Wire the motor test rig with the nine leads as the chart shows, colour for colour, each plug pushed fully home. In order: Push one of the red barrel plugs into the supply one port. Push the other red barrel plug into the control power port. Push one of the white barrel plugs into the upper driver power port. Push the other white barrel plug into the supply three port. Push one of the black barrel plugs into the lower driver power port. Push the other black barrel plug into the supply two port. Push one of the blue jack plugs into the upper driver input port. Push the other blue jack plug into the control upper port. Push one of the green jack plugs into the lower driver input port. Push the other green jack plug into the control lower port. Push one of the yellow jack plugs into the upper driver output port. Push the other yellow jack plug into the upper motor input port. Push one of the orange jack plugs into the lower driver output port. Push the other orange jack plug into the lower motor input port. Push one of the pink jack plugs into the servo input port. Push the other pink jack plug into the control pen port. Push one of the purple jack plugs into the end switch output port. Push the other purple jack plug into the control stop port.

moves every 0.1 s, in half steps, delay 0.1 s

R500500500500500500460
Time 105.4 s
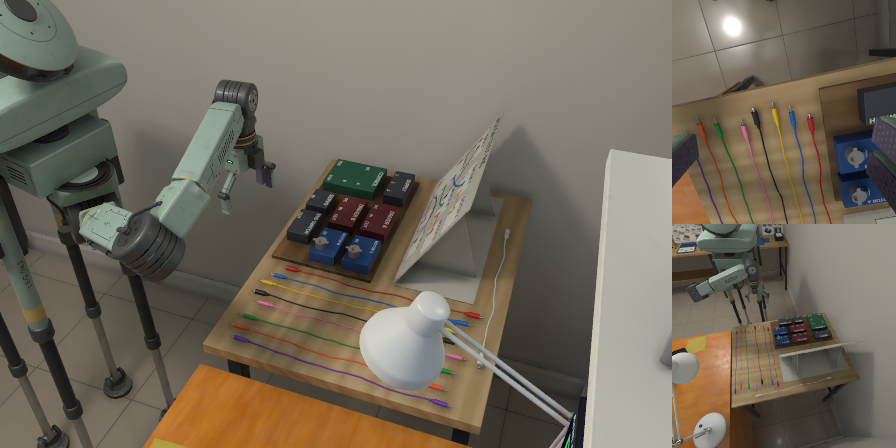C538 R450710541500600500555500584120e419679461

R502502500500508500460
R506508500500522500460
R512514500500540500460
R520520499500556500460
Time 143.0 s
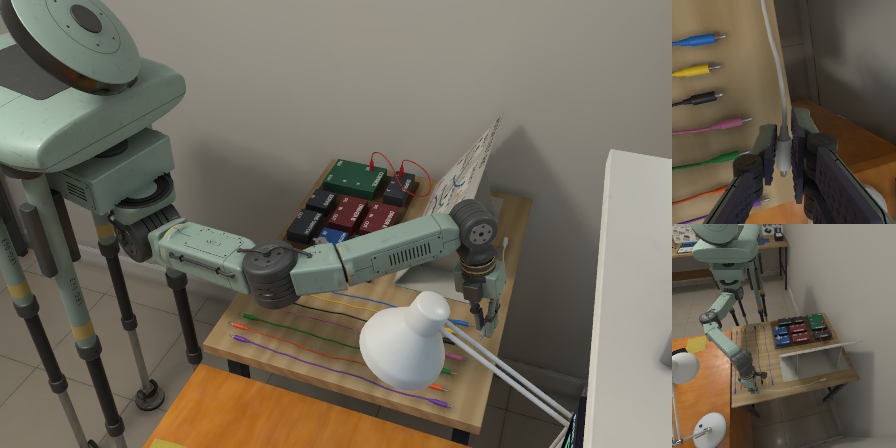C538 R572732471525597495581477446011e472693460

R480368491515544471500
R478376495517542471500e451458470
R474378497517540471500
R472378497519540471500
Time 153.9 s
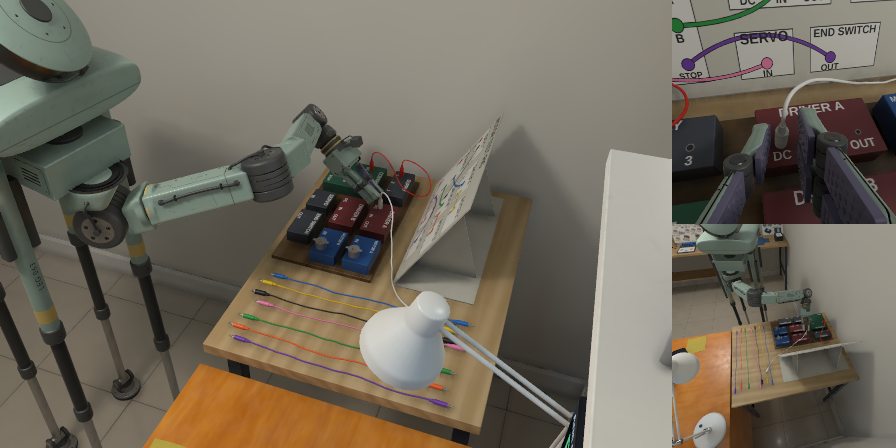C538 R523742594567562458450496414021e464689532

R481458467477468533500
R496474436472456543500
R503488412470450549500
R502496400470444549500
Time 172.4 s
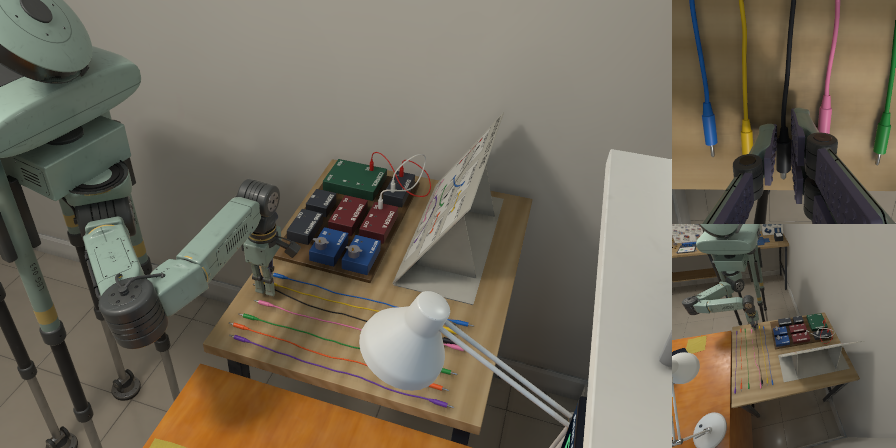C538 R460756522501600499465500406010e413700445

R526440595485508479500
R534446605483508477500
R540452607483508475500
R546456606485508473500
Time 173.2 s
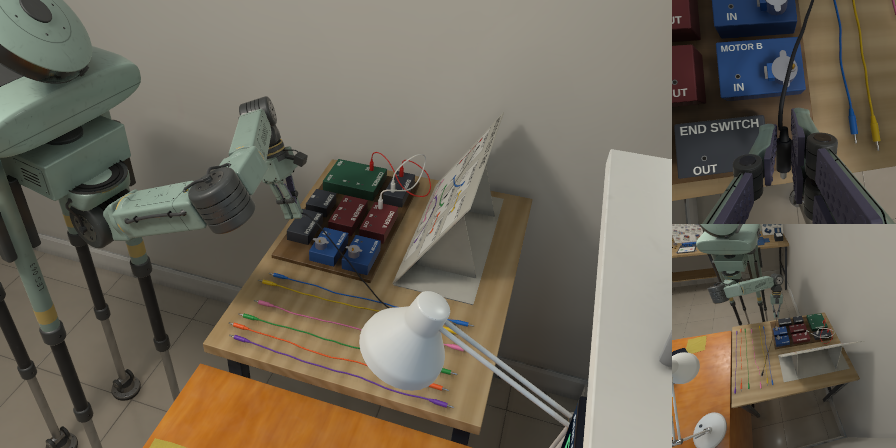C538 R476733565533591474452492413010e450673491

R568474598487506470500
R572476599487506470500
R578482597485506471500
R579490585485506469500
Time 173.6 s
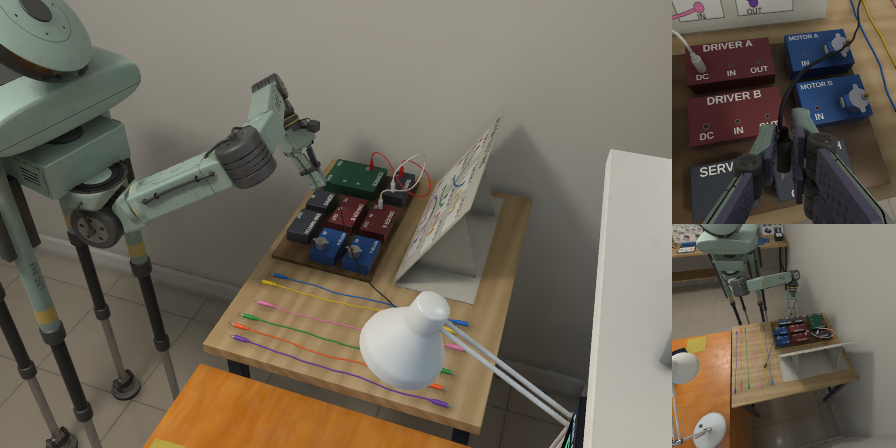C538 R491727587549579462445494417010e456669521

R580512555489504470500
R573534517491502478500
R556554492496500488500
R535564485498498494500
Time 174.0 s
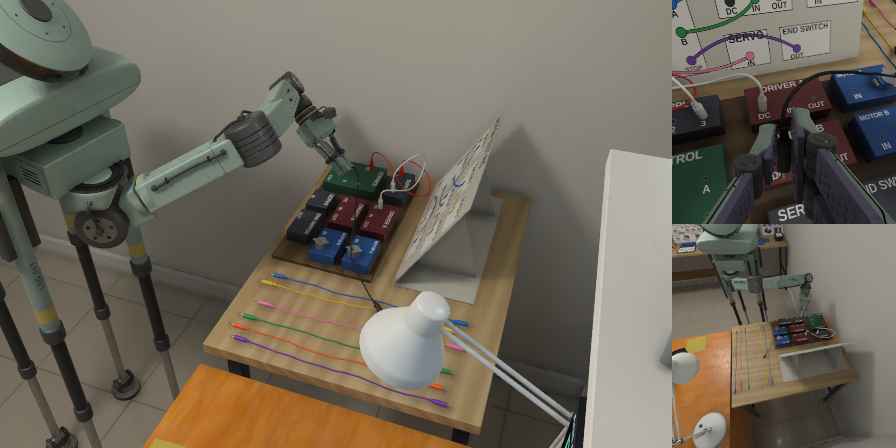C538 R507728600561564453440497420010e457673541

R523562483
R516550487
R508530492
hold
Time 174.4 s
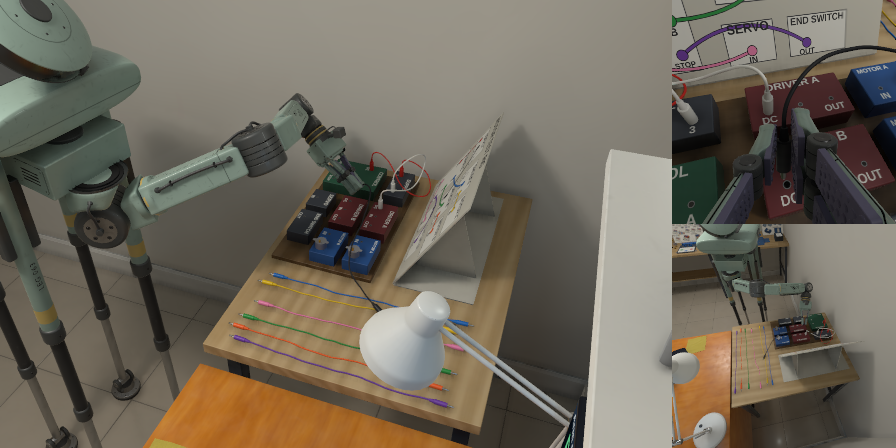C538 R513741598563561452441498419010e460679541

hold
hold
R496510498
R492520496
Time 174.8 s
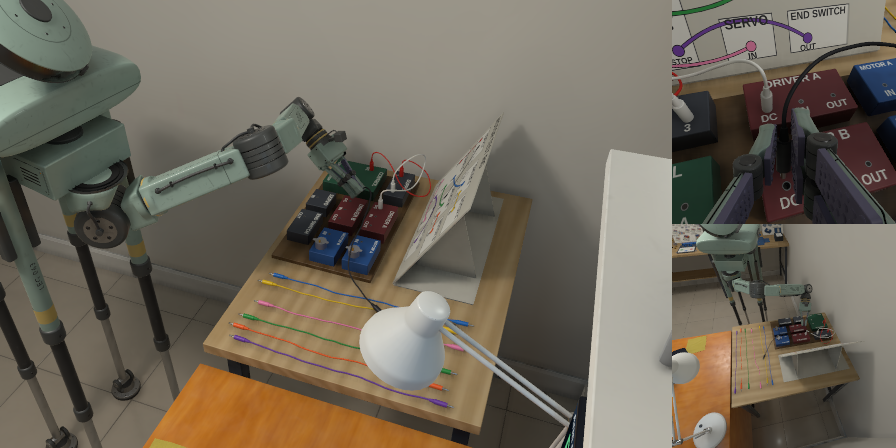C538 R513742597563562453441498419010e460680540

R494520496
R498514498
R500510500
R500510500
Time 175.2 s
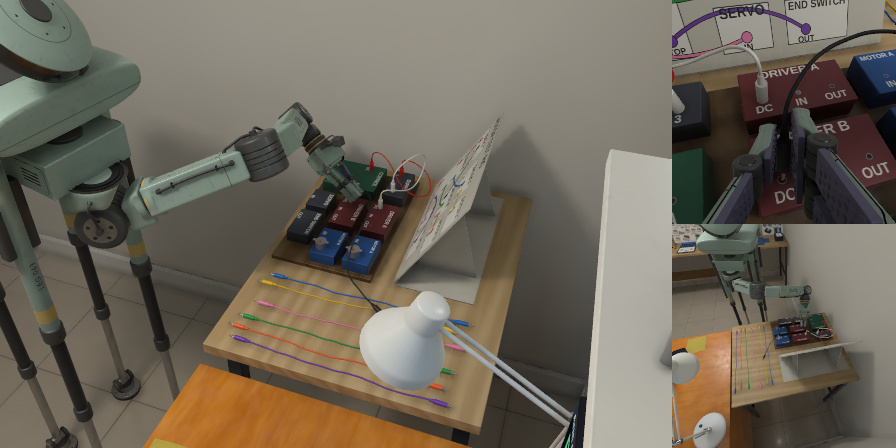C538 R512746597563562453441498419011e461682540

R496506502
R494504504
R490502506
R486500509500500502500
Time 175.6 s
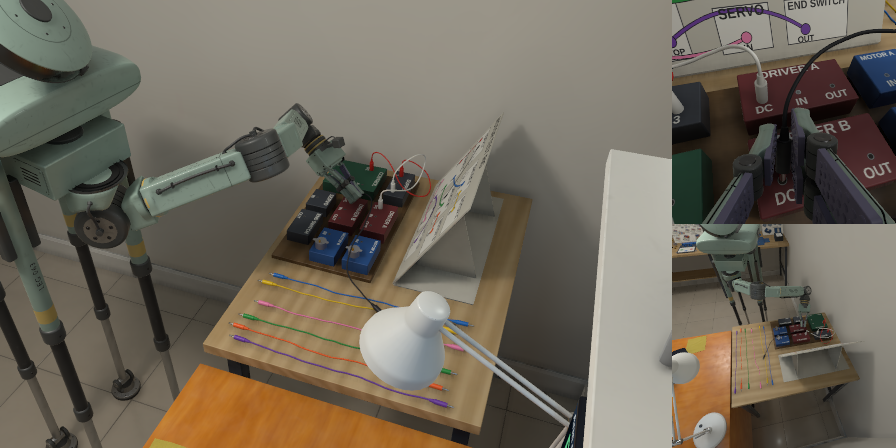C538 R512746597563561452441498420010e461682540

R488502508
hold
hold
hold
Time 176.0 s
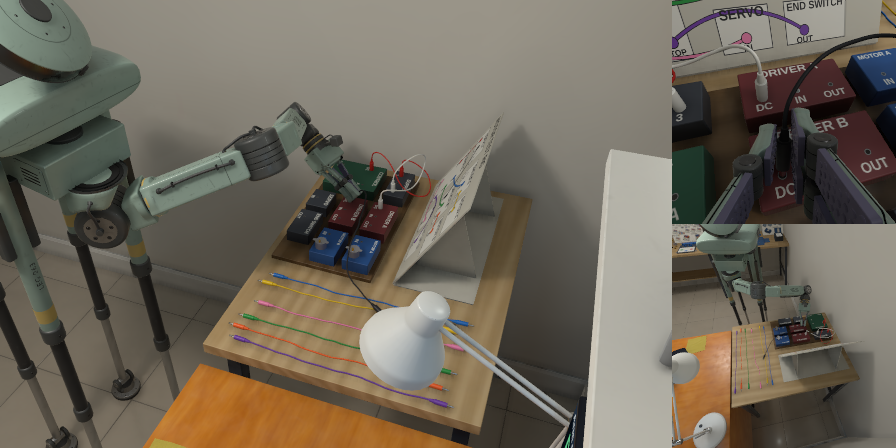C538 R511745597563560452440498420011e461682541

R488504508
R482504513
R480504513
R482506513
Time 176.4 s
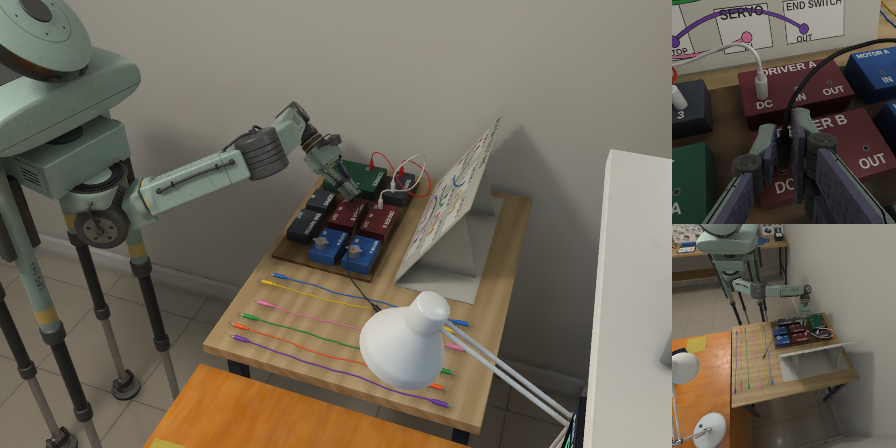C538 R510745598563560452440498420011e460682542

R488510506
R492510504
R496512500
R498514500
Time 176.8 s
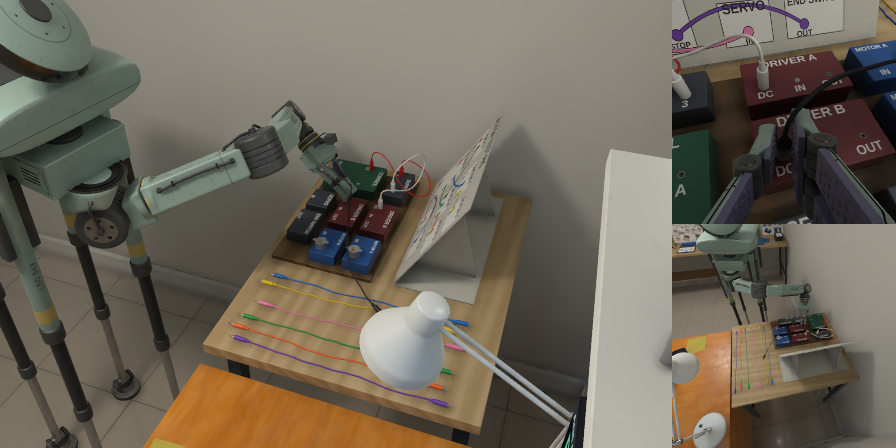C538 R508745600564560452441499420011e460682543

R498518498
R498522498
hold
R498516498
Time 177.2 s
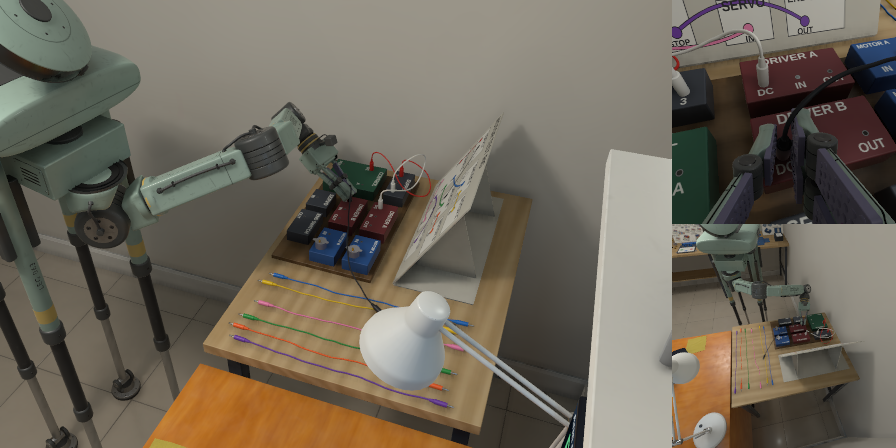C538 R508746600564560452441499419011e460682543

hold
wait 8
R498512496
R500510496
R500512494
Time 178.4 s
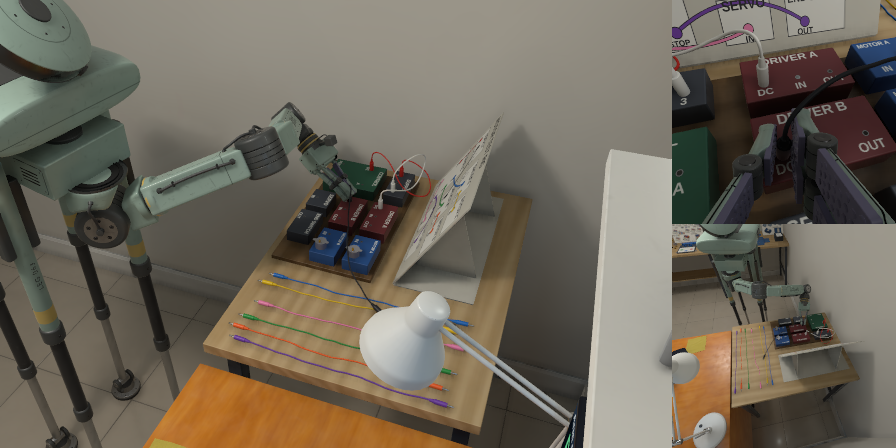C538 R508746600564560452441499419011e460682543

R500516494
R500518494
R500520494
hold
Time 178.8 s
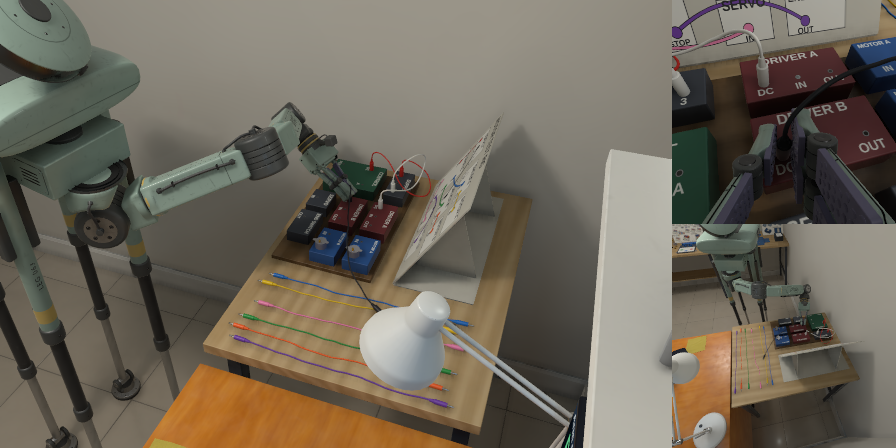C538 R508746600564561453441499419011e460682543

hold
R500512496
R500508496498500504515
R500506496500500504510
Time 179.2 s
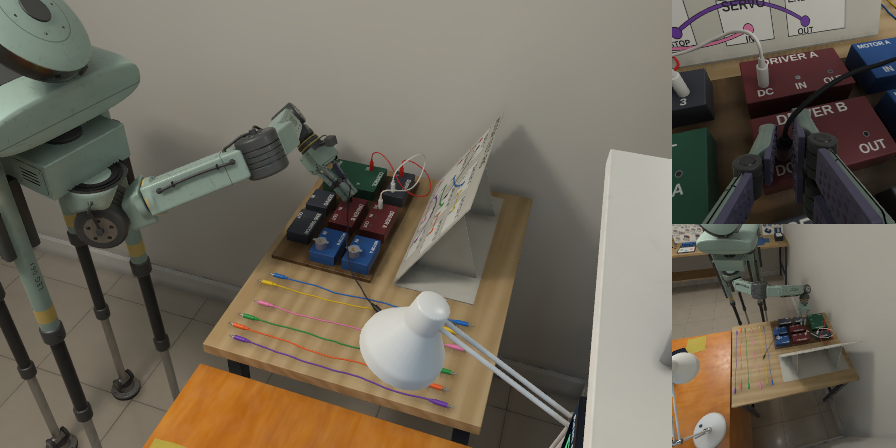C538 R508747600564561453441499419011e460683543

hold
hold
hold
hold
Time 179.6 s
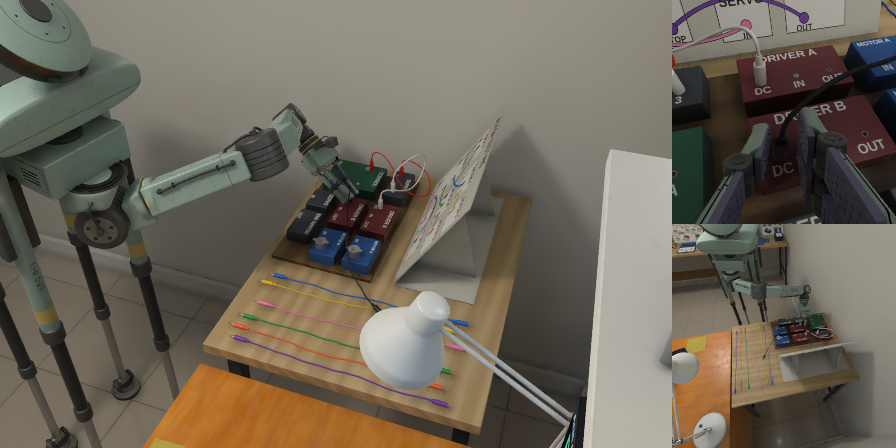C538 R508747599563562453441498419021e461683542

hold
R484488511
R467474519498498502500
R449460526492490512500
R441456524487480523500
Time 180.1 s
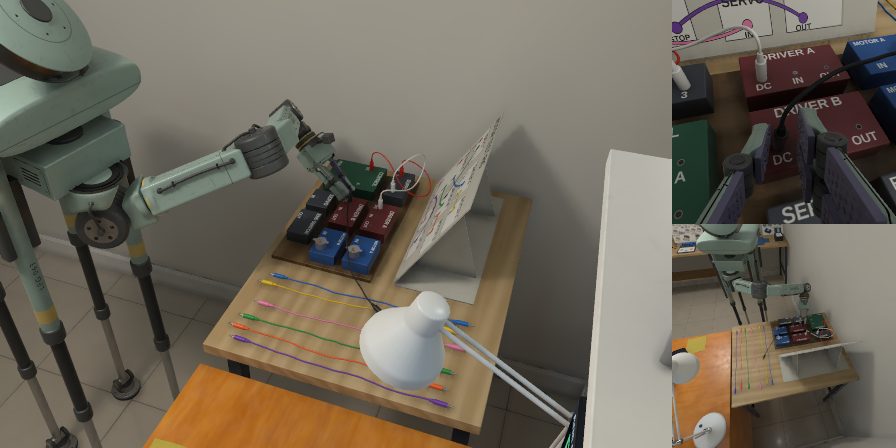C538 R504745601563562453441497419021e460681543

R444462506477466537500
R455472482472454547500
R476482455472446553500
R495490432474444551500
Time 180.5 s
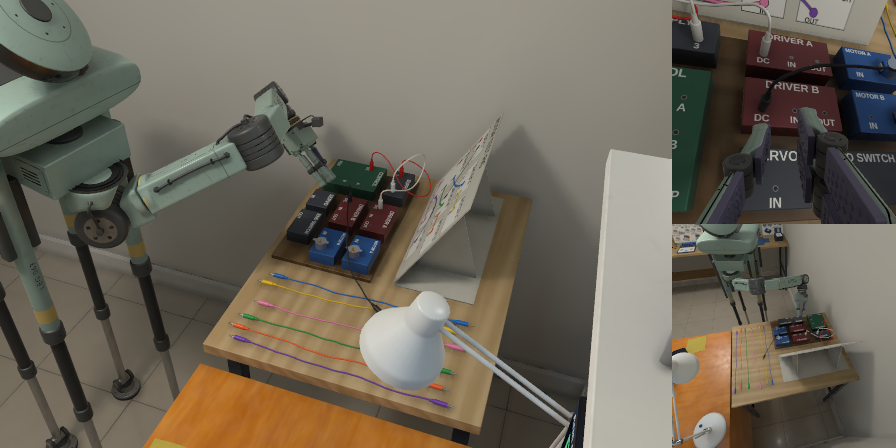C538 R492736602557570457467472410021e458674540

R511496412474440551500
R520500397476436549500
R526504391480436547500e493528366
R530504389482434545500e489546368
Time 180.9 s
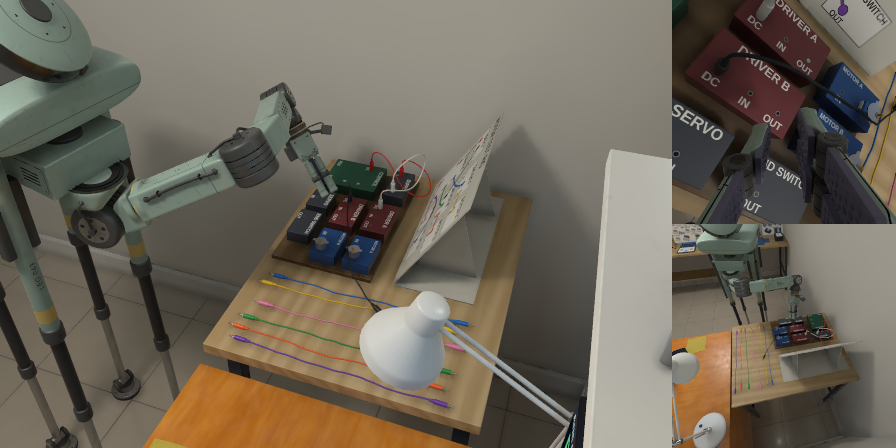C538 R494735584546582466523452415021e456671516

R534504383484430543500e475538373
R530504385487430540500
R532506383489428538500
R534508385491426536500
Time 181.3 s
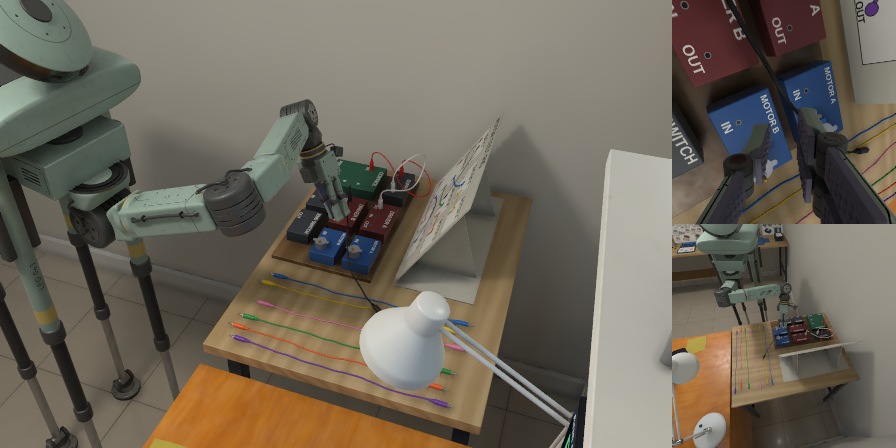C538 R500736559532592476575460447021e451679488

R536510393493424534500
R540510398497424532500e468526445
R542516398501424528500e474526457
R542520396503422526500e483538465
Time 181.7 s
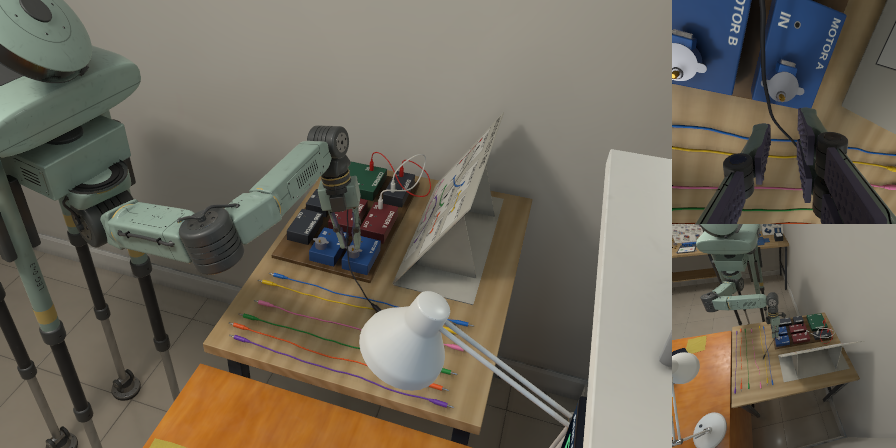C538 R508737535517598487598482499021e443685472

R540524402505426524500e491540476
R537528417507434518500
R530538439504450512500
R525550461504466508500
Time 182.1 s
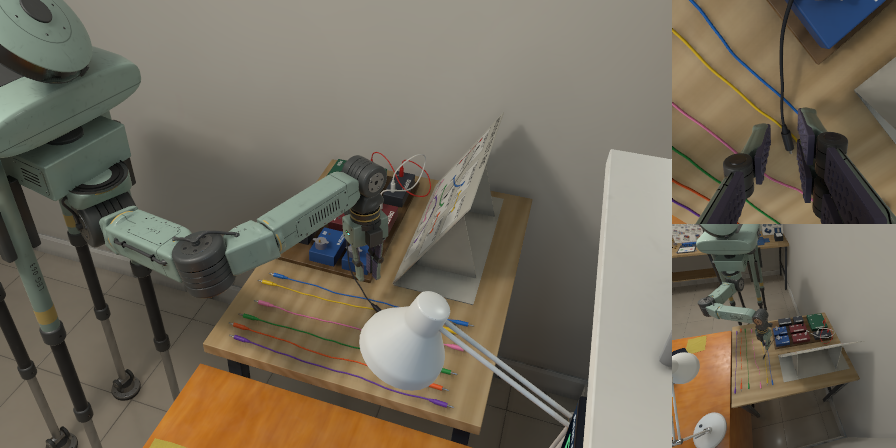C538 R517743514504600498586498551021e440693466

R515556483502482504500
R508554494
R502530500
hold
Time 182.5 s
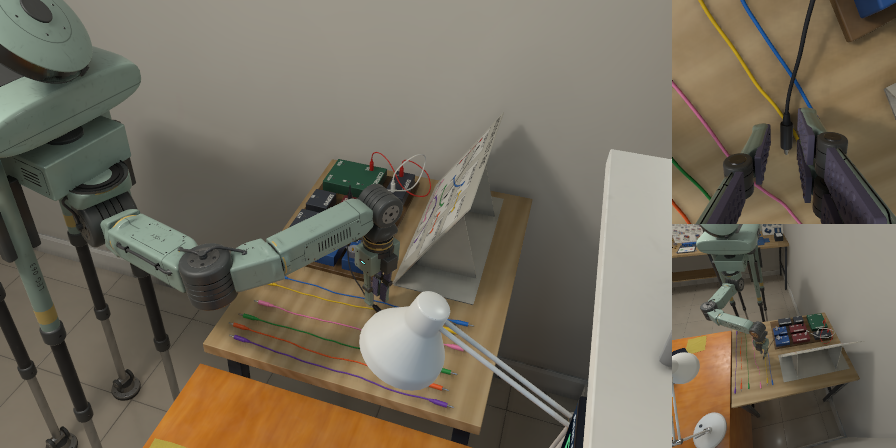C538 R521754508499600501577500564021e442700466

R500500500
hold
R500502500
R500512502
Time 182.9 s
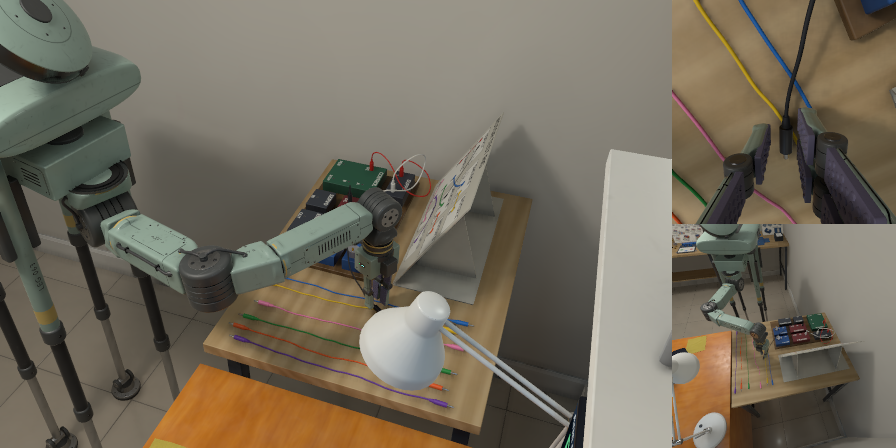C538 R521755508500600500577500564021e442701465

R500524504
R502528504
R502522502
R502512502
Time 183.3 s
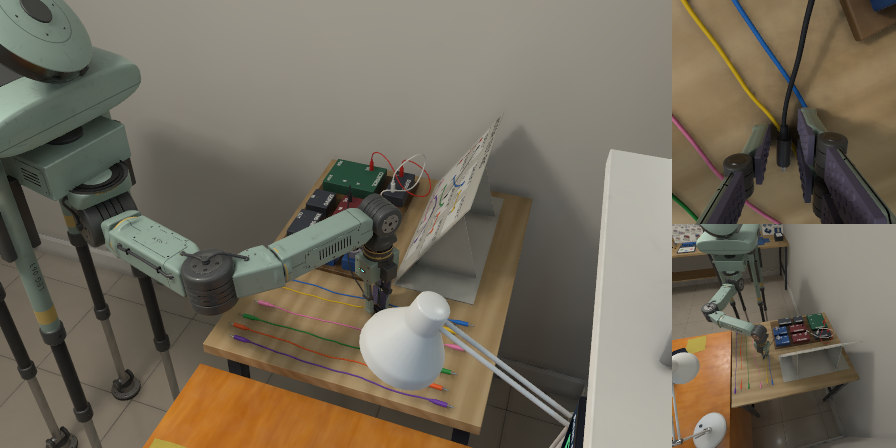C538 R521760509500600500577500564021e442703466

hold
hold
R500508500500500500480
hold
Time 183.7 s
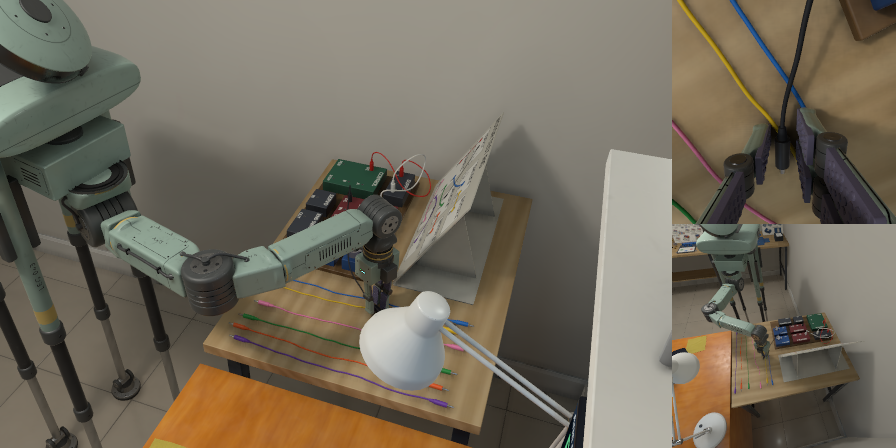C538 R521760509500600500577500564020e442703466

hold
hold
hold
hold
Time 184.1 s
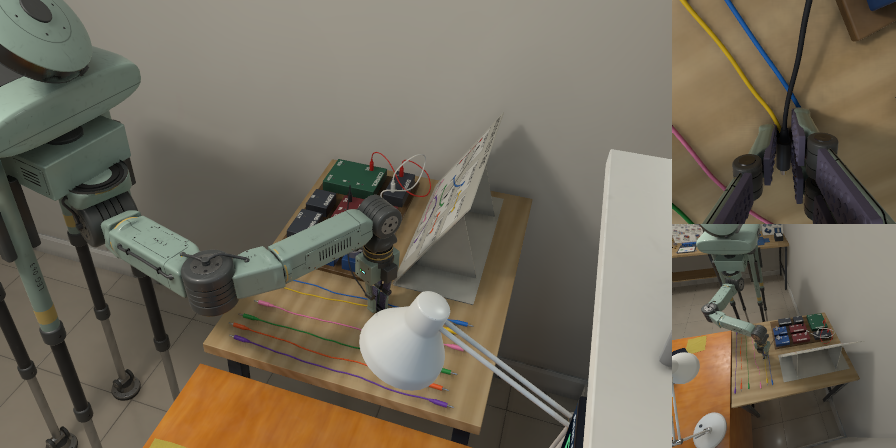C538 R522760510501600501577499564011e442703466

hold
hold
R496480506
R497454516498504500500
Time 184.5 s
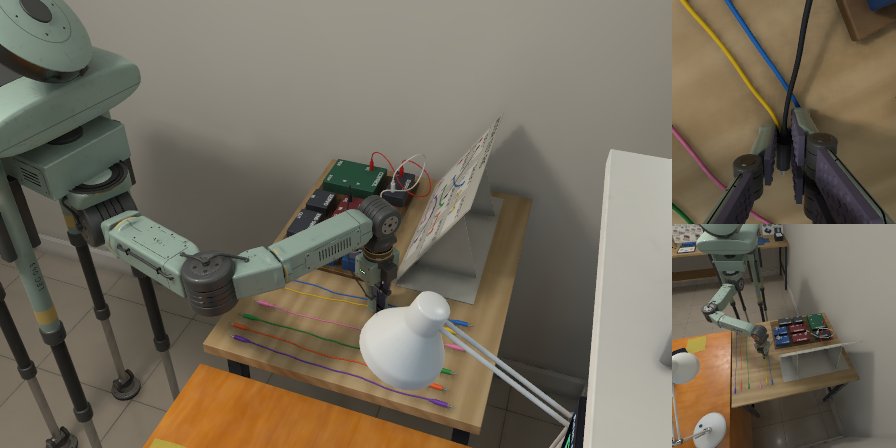C538 R521760510500600501577499564010e442703465

R503428536498516496500
R508414550498528492500
R510406562500536488500
R511406568501542486500
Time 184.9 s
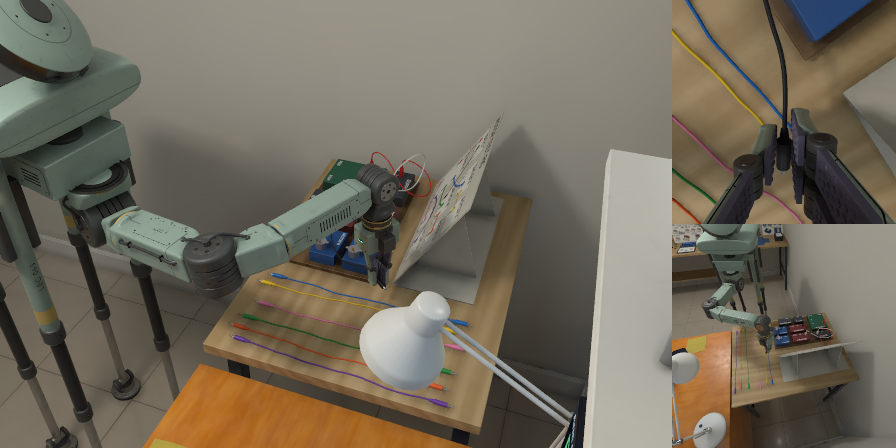C538 R522744518505600499586497551010e444695469

R509404572501546484500
R505406576503548482500
R499416584505548482500
R493426592507550482500
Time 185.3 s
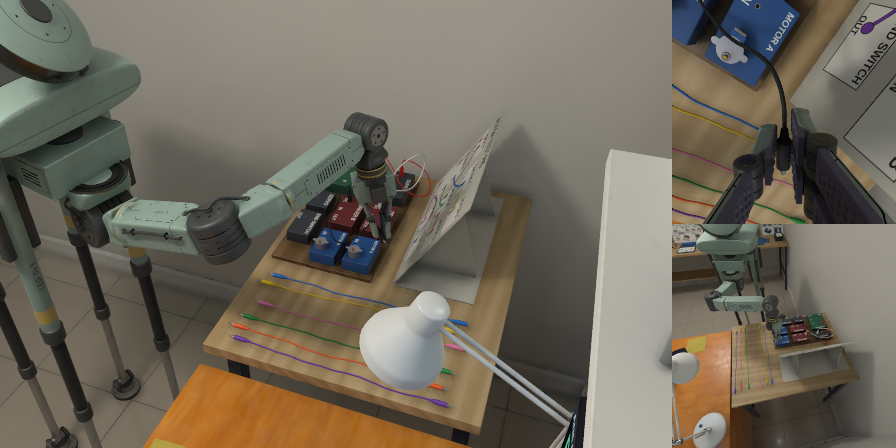C538 R524723534517598497597484518010e447683477

R490436600509552482500
R488448603511550480500e516470555
R486460609513550479500e526494559
R482474613513548479500e528496565
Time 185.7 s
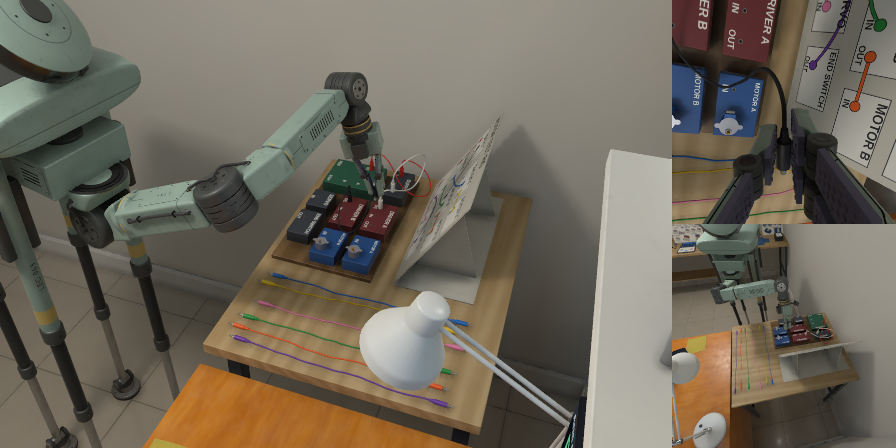C538 R521710557530595495593470479010e449674489

R478486617513546481500
R474492621515544481500e521488579
R472494621517542481500e525508583
R472498619517542481500e521510589
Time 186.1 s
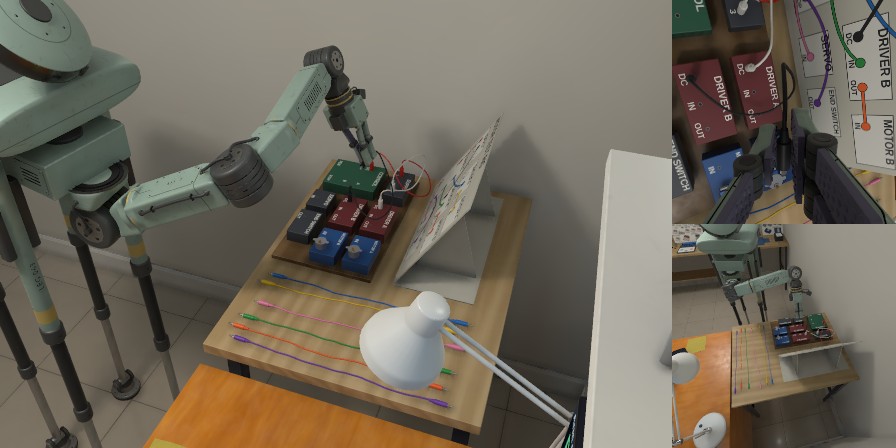C538 R516706583541591492575462446010e455672505

R476500621519544479500e512500596
R482506621523546477500e506500600
R498520612529550473500e506512596
R518540599533554471500
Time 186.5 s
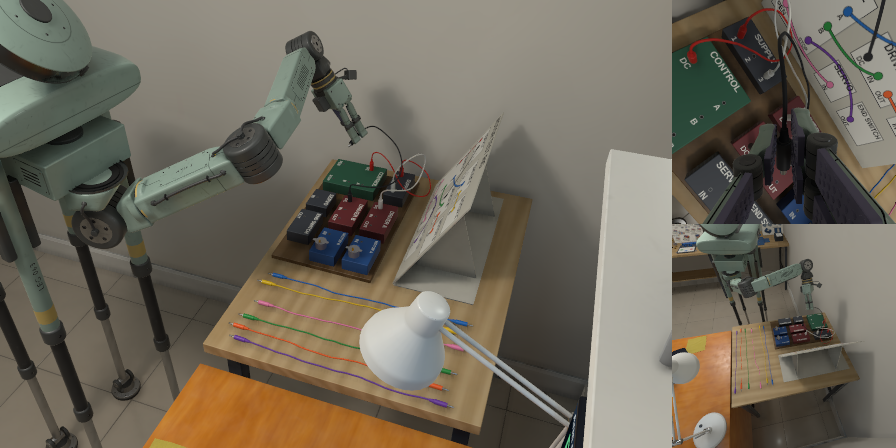C538 R512707609552585490545463419010e458673527

R545560570537556469500
R568574540539552469500
R576578511535542473500
R576576495529534479500
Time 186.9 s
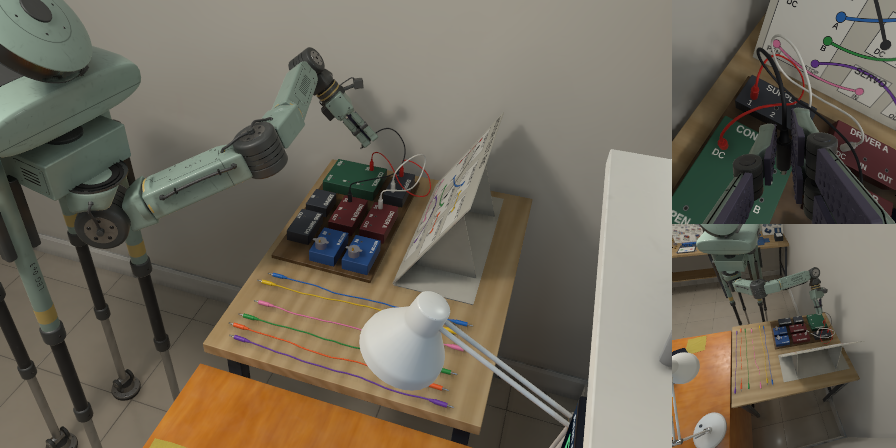C538 R523721623565575488502482402010e460681543

R572566485521524485500
R565558482514514489500
R555550484508506494500
R550546488
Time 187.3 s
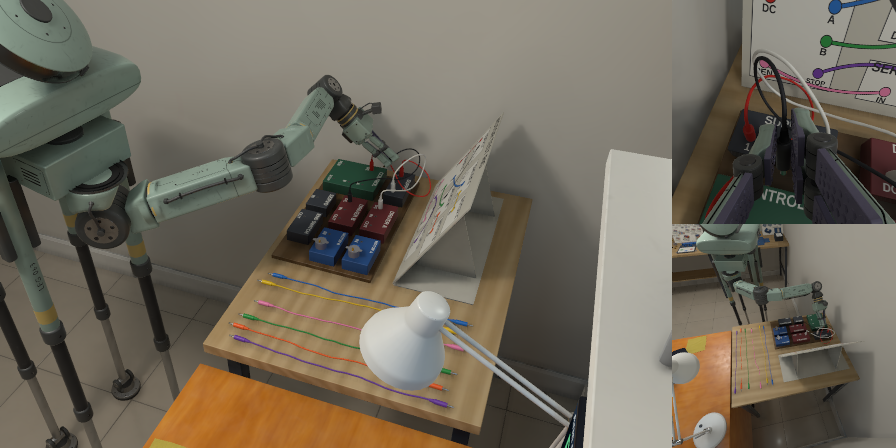C538 R537735621570570487484497401010e462691544

R546542490
R538534491
R522520493
hold
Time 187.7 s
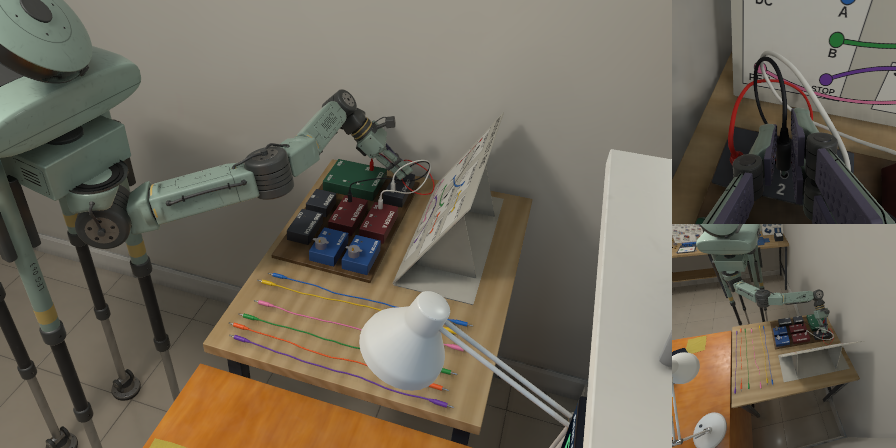C538 R546743619571570487484498401010e463697546

hold
hold
R498508498
R496516496
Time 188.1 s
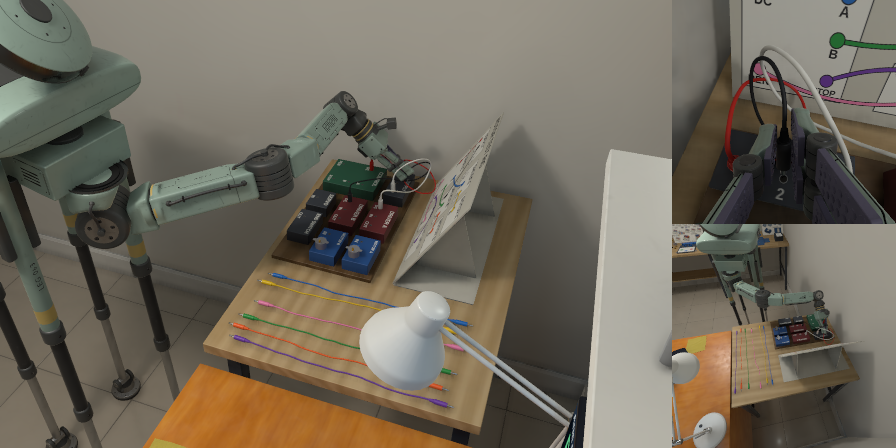C538 R546743619571569487484498401010e463697546

R496516498
R498512500
R498510500
hold
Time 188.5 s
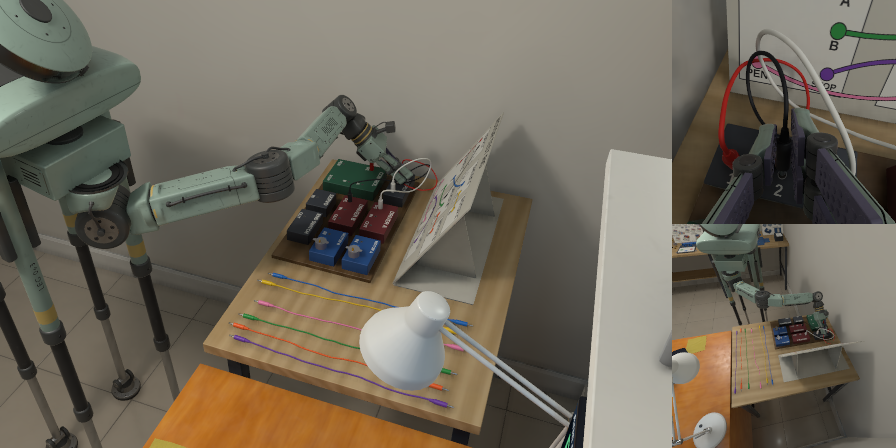C538 R546746619571569487484498401010e464698545

R496508500
R494506500
R490504502
R488504502
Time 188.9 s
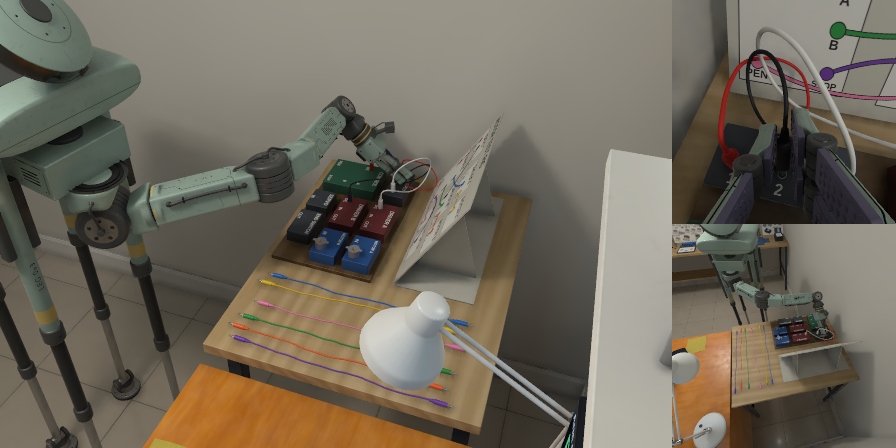C538 R545745619572569487484498401010e464698545

hold
hold
hold
R490506502
